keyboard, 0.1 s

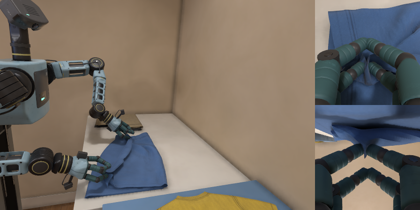R -164 437 631, 83 37 41, -44 0 90, 0, tips 19 -11 128, 19 5 127, -19 5 126, -19 -5 126. L -124 443 981, 79 61 10, 12 0 -99, 0, tips 19 3 130, 19 -5 132, -19 -9 129, -19 7 129. Base. Camera 492, 2 26 97, 100 -7 0

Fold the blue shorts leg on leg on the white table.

R> a2 s1 l1 x1 L> a3 s1
